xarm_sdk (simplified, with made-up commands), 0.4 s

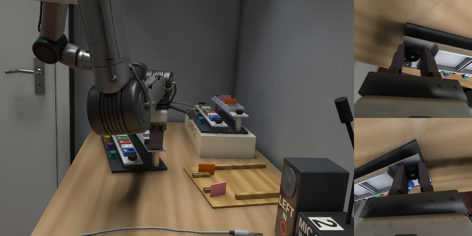R 270 43 81, 0 0 -100, -29 -96 0, 24. L 288 369 82, 0 0 -100, 0 -100 0, 34. Camera -14 -864 362, 35 91 -21, 94 -34 6
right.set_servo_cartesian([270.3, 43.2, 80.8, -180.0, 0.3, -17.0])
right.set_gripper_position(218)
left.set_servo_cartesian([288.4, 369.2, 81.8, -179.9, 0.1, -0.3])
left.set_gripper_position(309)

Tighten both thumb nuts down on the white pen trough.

right.set_servo_cartesian([271.6, 40.8, 80.8, -180.2, 0.1, -16.9])
right.set_gripper_position(0)
left.set_servo_cartesian([289.0, 368.2, 80.8, -180.1, 0.2, 56.0])
